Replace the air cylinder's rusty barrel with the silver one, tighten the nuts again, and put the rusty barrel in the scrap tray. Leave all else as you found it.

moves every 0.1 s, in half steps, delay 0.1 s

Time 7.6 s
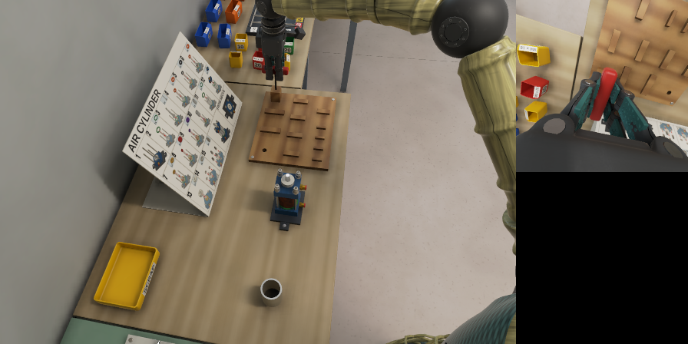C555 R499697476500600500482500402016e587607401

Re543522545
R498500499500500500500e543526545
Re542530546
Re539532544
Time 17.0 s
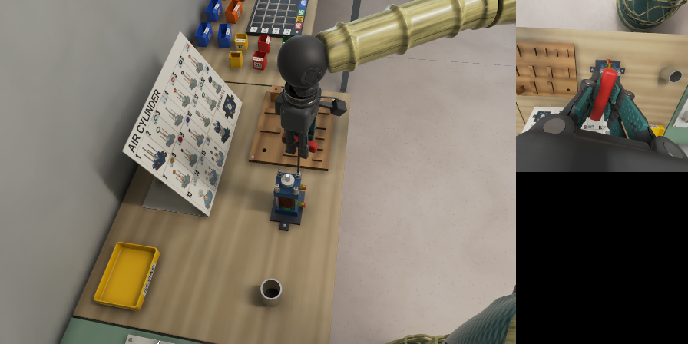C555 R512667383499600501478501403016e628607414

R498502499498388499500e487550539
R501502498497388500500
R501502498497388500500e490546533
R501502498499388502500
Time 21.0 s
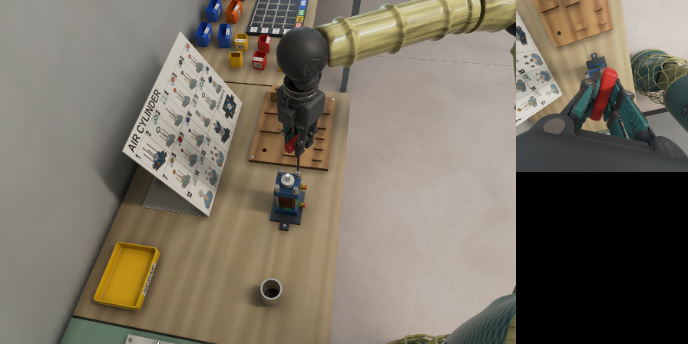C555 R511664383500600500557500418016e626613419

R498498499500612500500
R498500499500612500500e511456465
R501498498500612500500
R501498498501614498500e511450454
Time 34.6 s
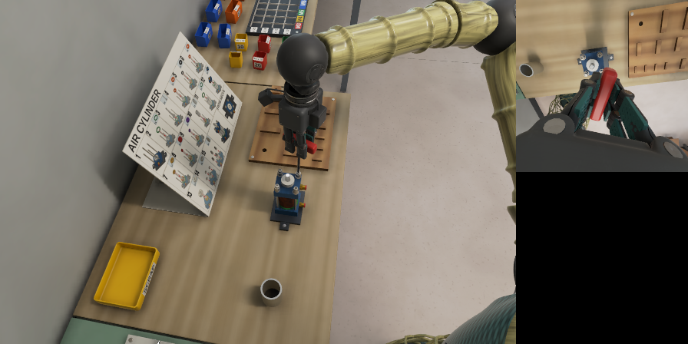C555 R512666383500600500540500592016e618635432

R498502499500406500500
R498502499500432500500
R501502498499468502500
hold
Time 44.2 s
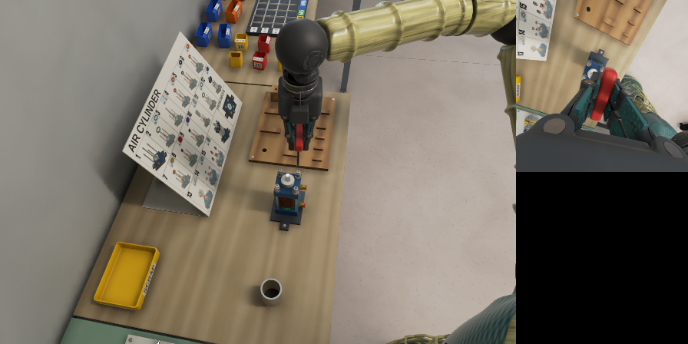C555 R510659383500600500597500474016e623619423

R482500503500610500500e499460470
R482498503501612498500e499458467
R482498503501612498500e496456465
R482498503500610500500e497456463
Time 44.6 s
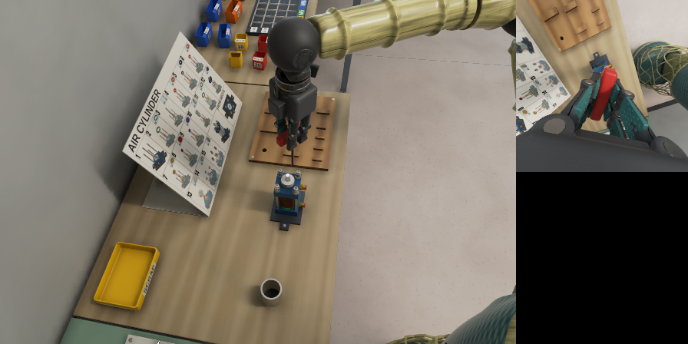C555 R507659384500600500546500411016e622611416

R479498503502610501500e495456459
R482500503502610501500e495456456
R482500503500610500500e495454454
R485498503500612500500e495452451
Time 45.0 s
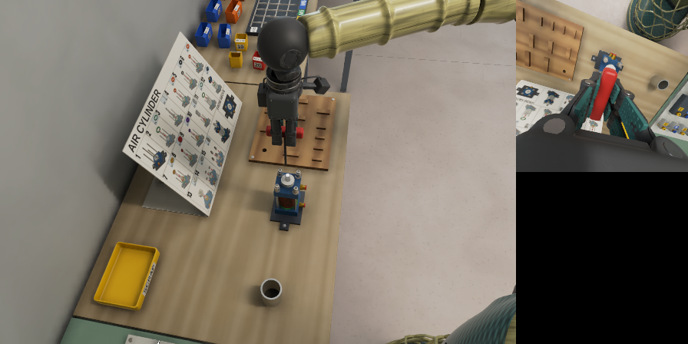C555 R503659385500600500466500406016e621601407

R489500501501612498500e496452446
R494502500501610498500e497452445
R497504500500610500500
R498506499502610501500e499452436
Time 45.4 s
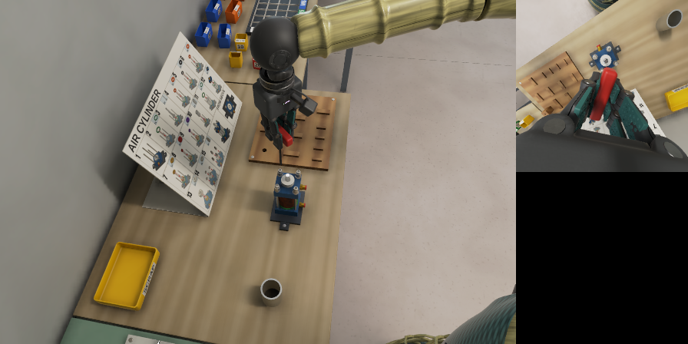C555 R500660385500600500408500461016e620590395

R500506497503610500500
R500506497501610498500e491454427
R500504497500612500500
R500506500500610500500e486458417
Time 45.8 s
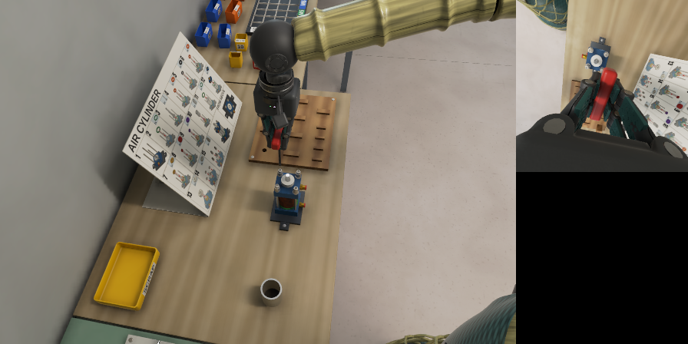C555 R500661385500600500409500542016e618580379

R500506500500600500500e483464422
R498506499501582498500e482472435
R500506500503558500500
R501512498502534501500
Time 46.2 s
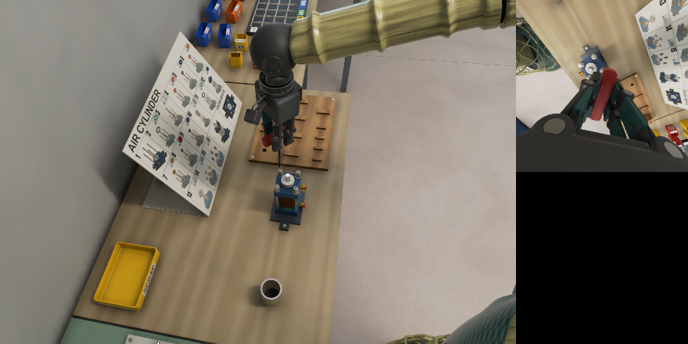C555 R500663385500600500456500590016e615574365

R501512498500516500500
R500510500500506500500
R498508499
R498508499
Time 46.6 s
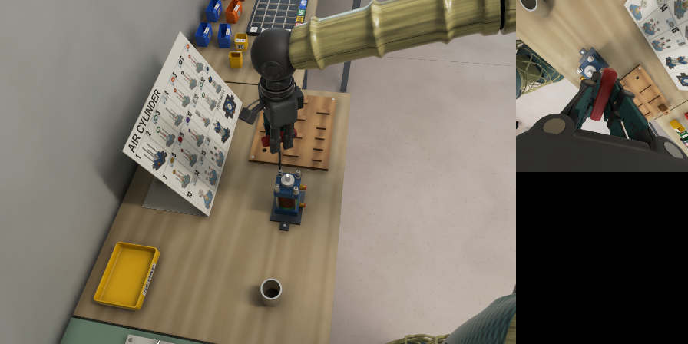C555 R500665385500600500467500594016e614573363

R500508500
R500508500
R500506500500500500500
hold
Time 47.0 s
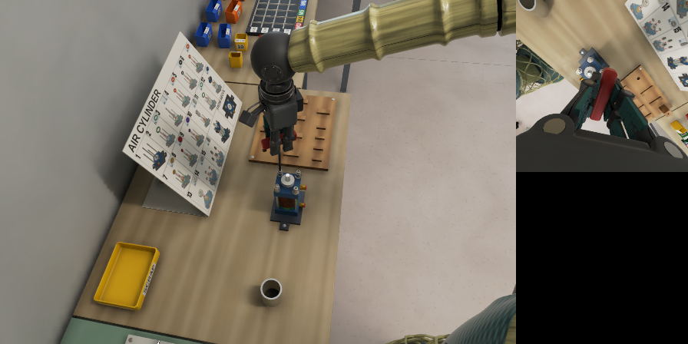C555 R501667385500600500467500594016e613574363

hold
R498502499500486500500e506506518
R500502497500472500500
R500502500499462502500
R500502500499452502500e514518546
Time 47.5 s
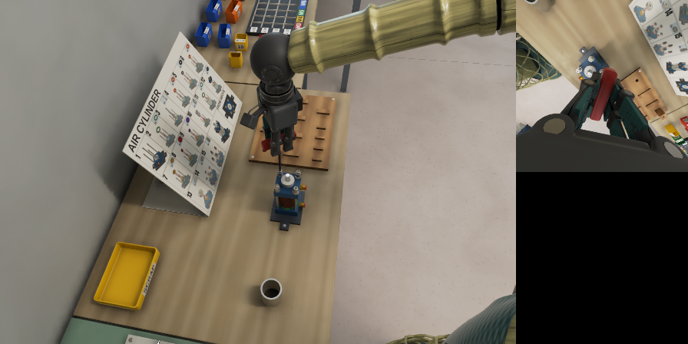C555 R500667385500600501456500590016e614575367

R498502499500436500500
R500502500499422502500e517532570
R500502500497404500500e518544587
R500502500497388500500
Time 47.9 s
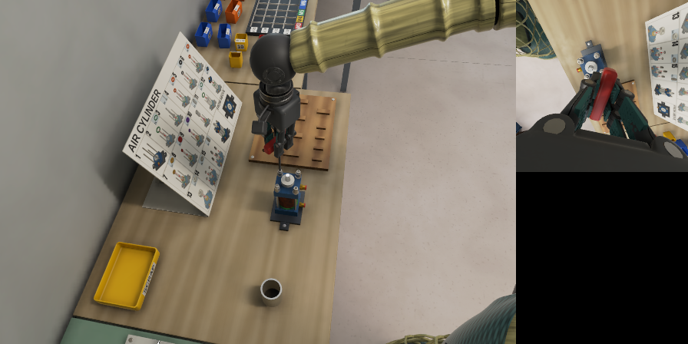C555 R500667385500600501419500558016e617581380

R500502500497382500500e513556593
R498502499497382500500
R500502500497382500500e506560582
R501502498497382500500
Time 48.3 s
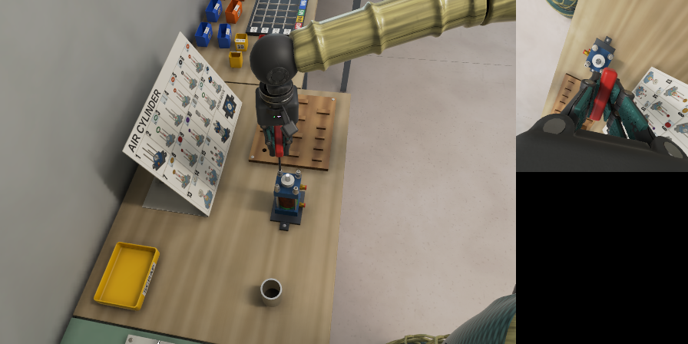C555 R500667385500600501403501476016e618592397

R501502498497382500500e501560569
R501502498497382500500
R500502500496384499500e494556556
R501502498497386500500
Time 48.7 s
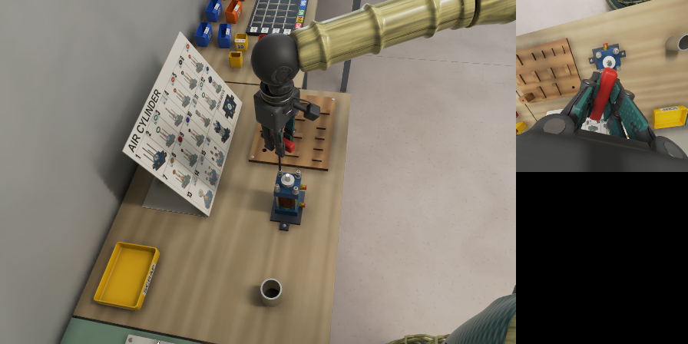C555 R500667385499600501456501410016e618603409

R500502497498386499500e491550545
R500502497498386499500
R501502498498388499500e489548538
R501502498497388500500
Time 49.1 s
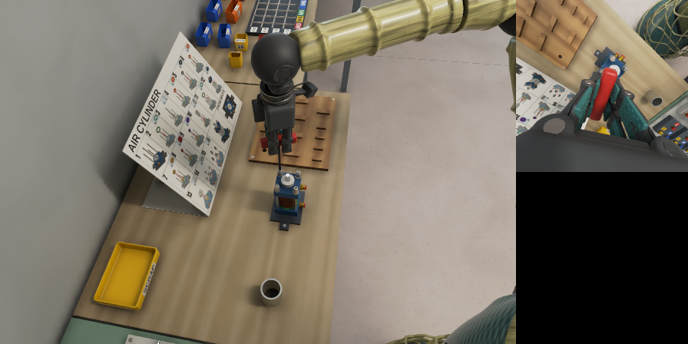C555 R500667385500600500537500407016e616613417

R501502498498386499500e490544531
R501502498498386499500
R501502498498390499500e488542526
R501502498500392500500
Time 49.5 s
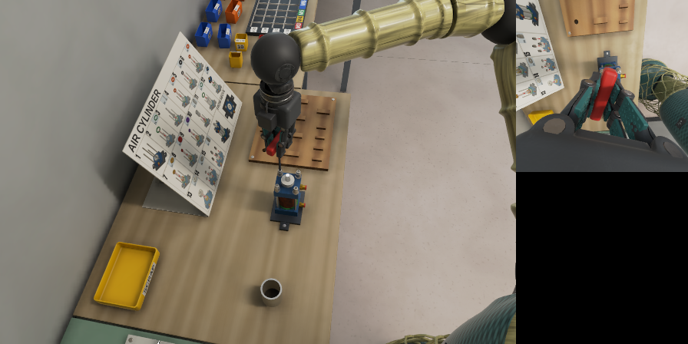C555 R500667385500600500594500465016e614622423

R500502500498392499500e489538522
R500502500498392499500
R500502500500392500500e487536518
R501502498500392500500
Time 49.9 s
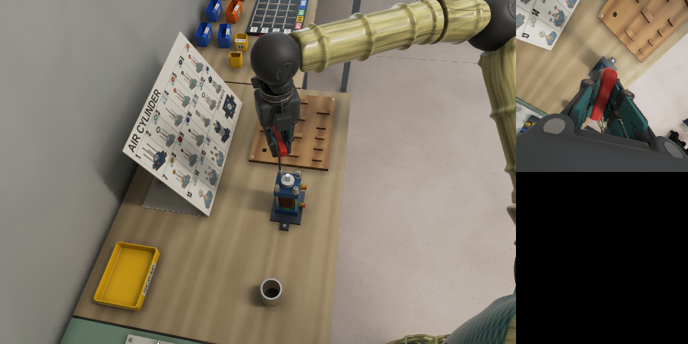C555 R500667385500600500591500542016e611629427

R500502500500394500500
R500502500500394500500e489532517
R500502500499394502500
R500502500497400500500e488532514
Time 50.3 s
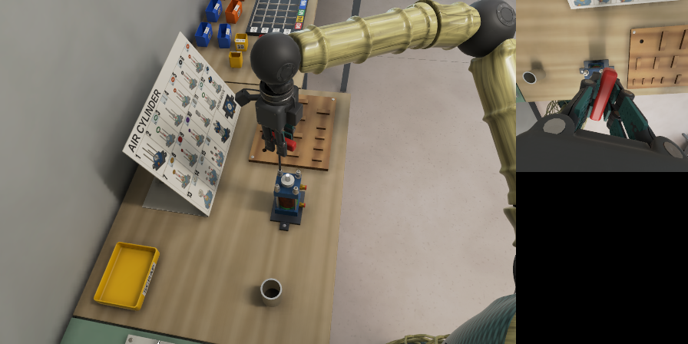C555 R500666385500600501533499594016e609635430

R498502499500412500500
R498502499500444500500
R498502499500478500500
hold
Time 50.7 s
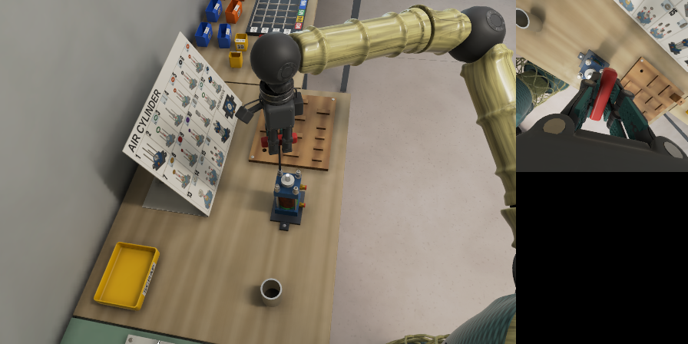C555 R500666385500600500482500598016e608638431

hold
R500492497500504500500
R500484497500512500500
R500482497500536500500e502488494
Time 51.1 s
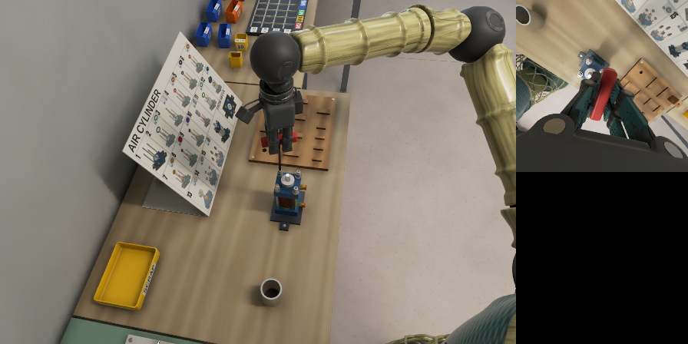C555 R500665385500600500485500599016e608637431

R498488499500564500500e505484494
R500494500500588500500e511476491
R500498500500600500500
R501498498502606501500e513472488
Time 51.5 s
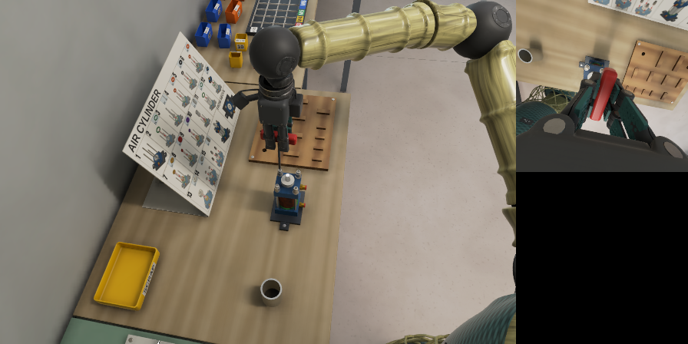C555 R500664385500600500543500590016e609632429

R501498498500606500500
R500500500500606500500
R500498500501608498500e511468483
R500498497501608498500
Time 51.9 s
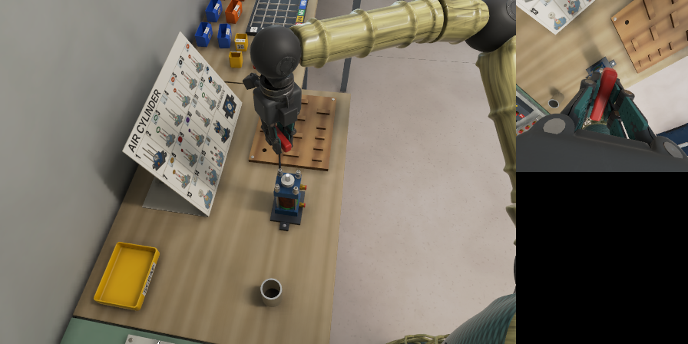C555 R501664385500600500595500532016e612626426

R498500499500608500500e511468481
R500498500502608501500
R500498500500608500500e513466479
R501498498500606500500
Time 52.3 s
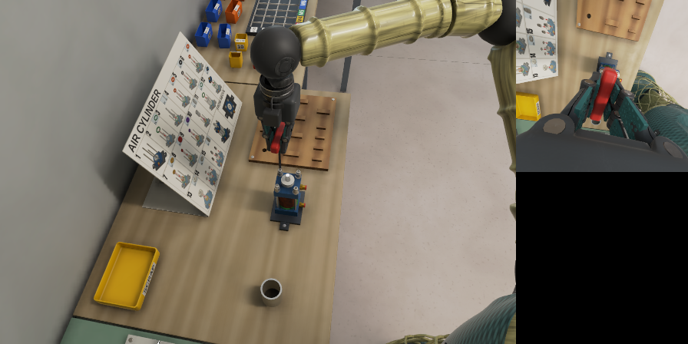C555 R500664385500600500589500453016e615618421

R498500499501608498500e509464474
R498498499501612498500
R500498500500612500500e510460469
R501498498500612500500
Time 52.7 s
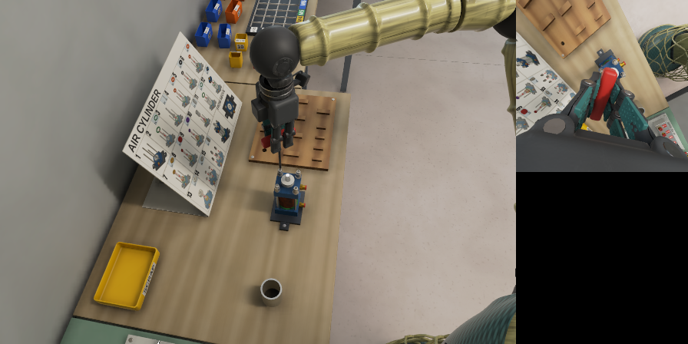C555 R500664385500600500526500404016e617610415

R501500498500612500500e510456464
R498498499501614498500
R498498499501614498500e506452453
R500498500502616501500e508454451
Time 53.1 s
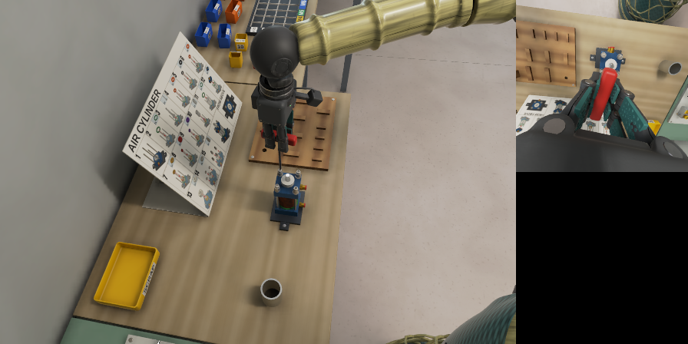C555 R500664385500600500445500416016e619599406

R502498501502618501500
R501498498500618500500e502446436
R500498497501618498500e498448432
R500498500501618498500
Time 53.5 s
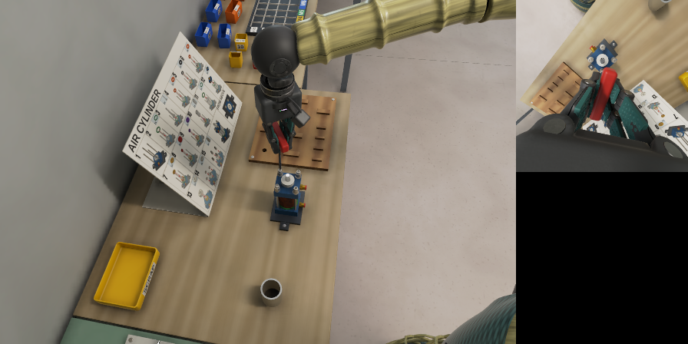C555 R500664385500600500401500489016e619588392

R500498500500618500500e492448420
R500498497500618500500e489452417
R500498500501618498500e483454409
R500498500501616498500
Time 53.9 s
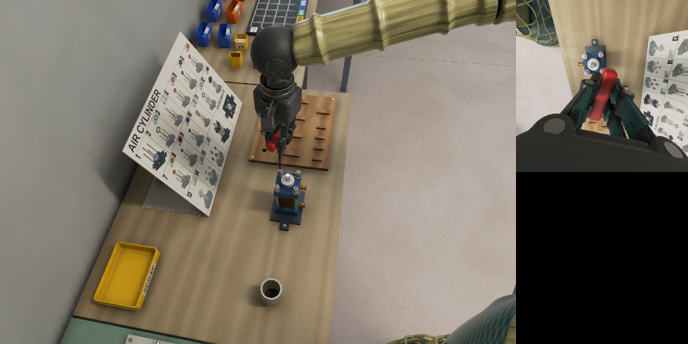C555 R501664385500600500428500570016e617578374

R500498497500602500500e478466412
R500498497502580501500
R502502501503554500500e485486456
R500504500501530498500
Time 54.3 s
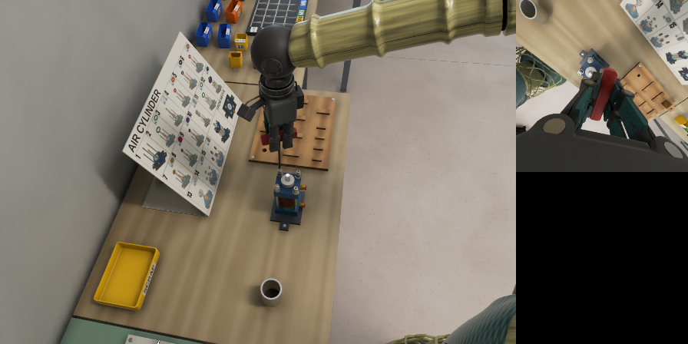C555 R501664385500600500482500598016e613572359

R500508500500512500500
R500508500
R500508500
R500508500500500500500
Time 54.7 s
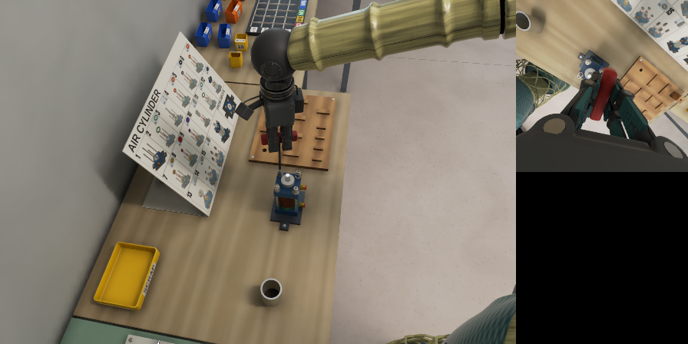C555 R501665385500600500487500599016e612572358

R500508500
R500508500
R500506500
hold
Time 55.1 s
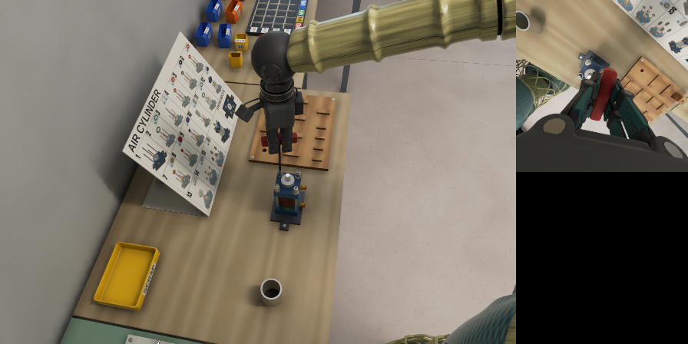C555 R501667385500600500488500599016e612572358

hold
R500502500500468500500
R498502499500434500500e519518558
R500502500499406502500
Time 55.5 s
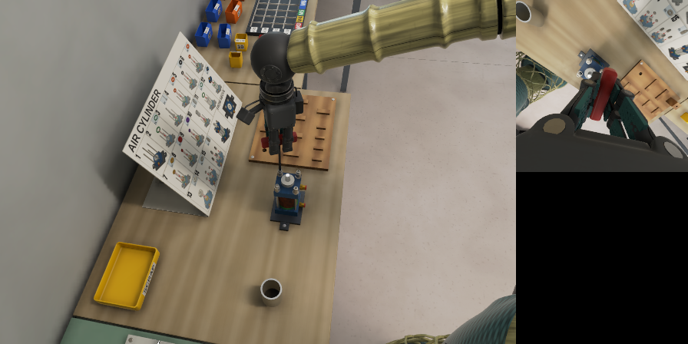C555 R500667385501600501465499594016e613574363

R500502500499388502500e526540601
R500502500499380502500
R498502499497380500500e519554601
R498502499497380500500
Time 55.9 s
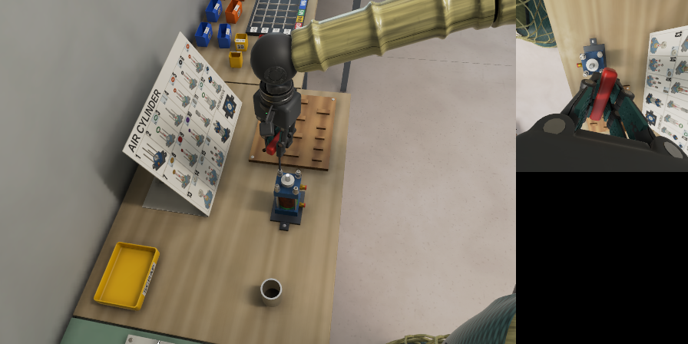C555 R500666385500600501407500536016e618582383

R500502500497380500500e511560591
R501502498497380500500
R501502498497380500500e503560579
R500502497497380500500
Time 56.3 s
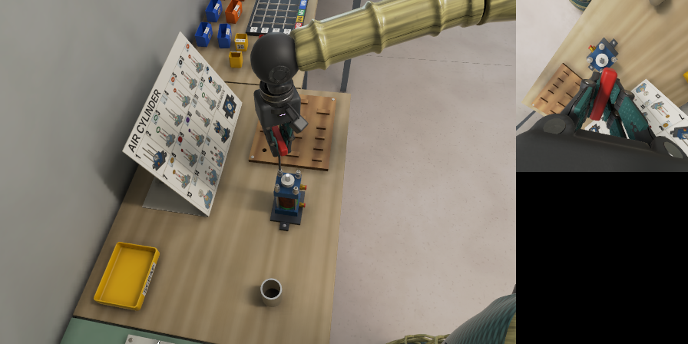C555 R500666385500600501413500451016e619594399

R500502497497380500500e495560564
R500502497498382499500
R501502498498384499500e493556552
R501502498498386499500
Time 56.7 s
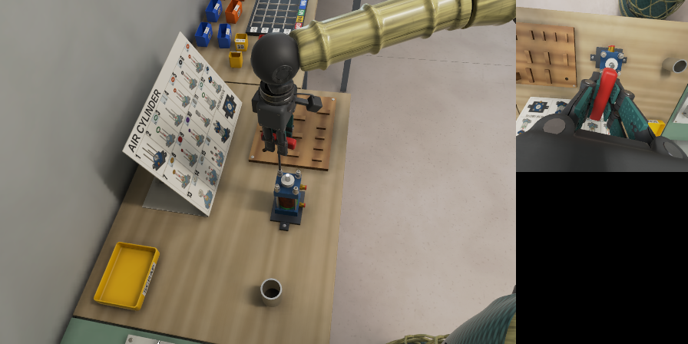C555 R500666385499600501481501402016e618605411

R501502498498386499500e489550543
R501502498498386499500
R501502498498386499500e489546535
R501502498498388499500
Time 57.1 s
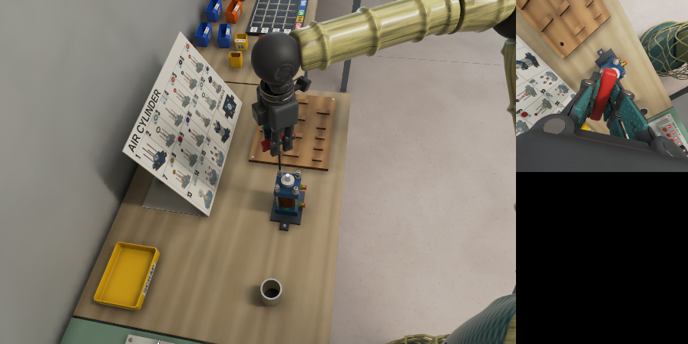C555 R500666385499600500561501421016e616615419

R501502498498388499500e487542528
R501502498498390499500
R500502500500392500500e488540524
R500502500500392500500
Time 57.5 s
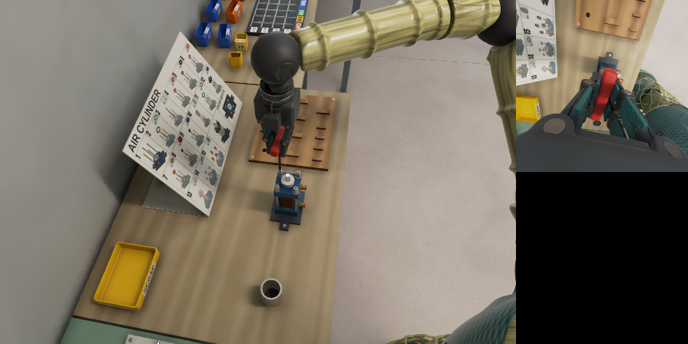C555 R500666385500600500599500490016e614623424

R500502500500392500500e487536521
R500502500500392500500
R500502500500392500500e487536518
R500502500500392500500
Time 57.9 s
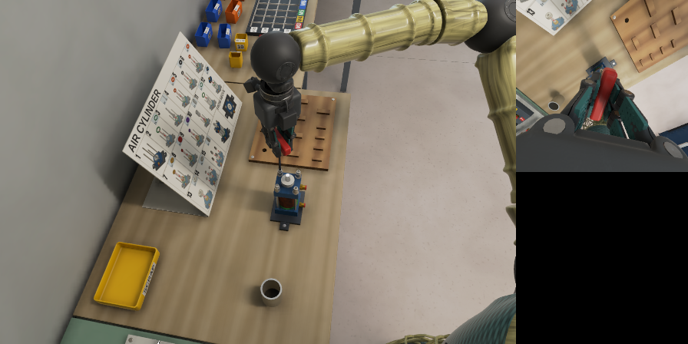C555 R500666385500600500576500564016e611630428

R500502500500392500500
R500502500500392500500e488532514
R500502500500398500500
R500502500499410502500
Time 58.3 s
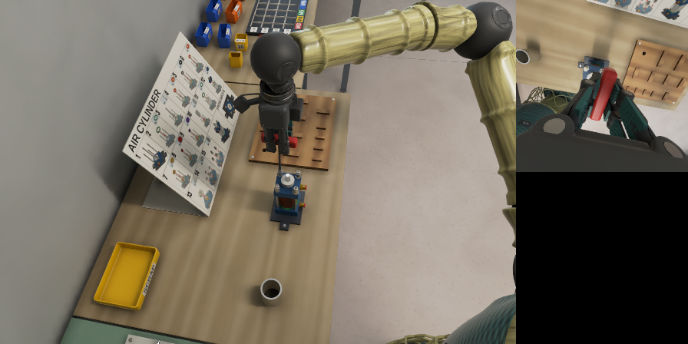C555 R500666385501600500508500600016e608636430

R498502499499440502500
R500502497500474500500e495512506
hold
hold
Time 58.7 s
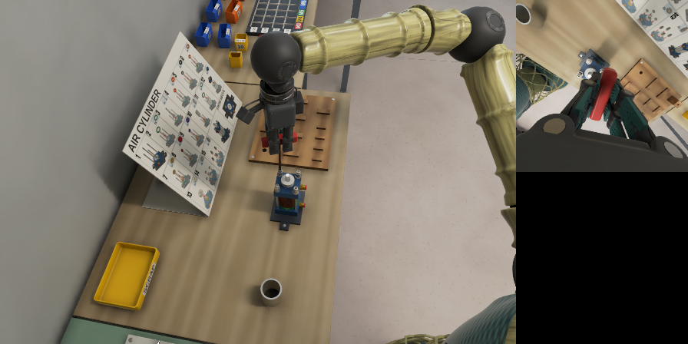C555 R500666385500600500481500598016e607638431

R498494499500504500500
R498484499500512500500
R498482499500538500500
R500488497502566501500
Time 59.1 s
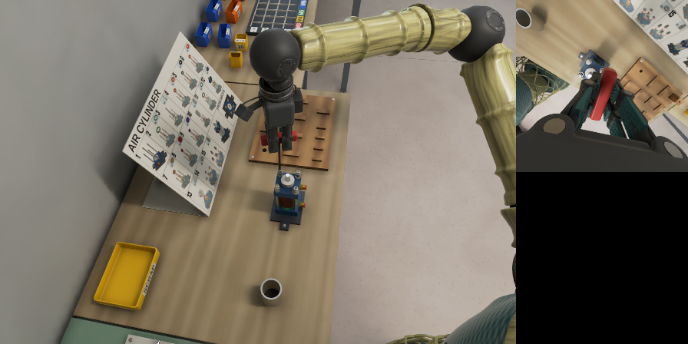C555 R500664385500600500494500600016e608636430

R501494498500588500500e509476489
R501498498500600500500
R500498500500606500500e513474488
R500496500500606500500
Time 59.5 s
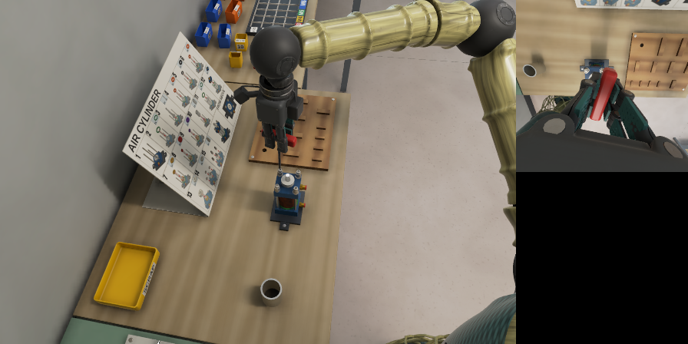C555 R500663385500600500561500579016e610630428

R498498499500606500500e512472486
R498498499500608500500
R501500498501608498500e513468482
R501498498501606498500
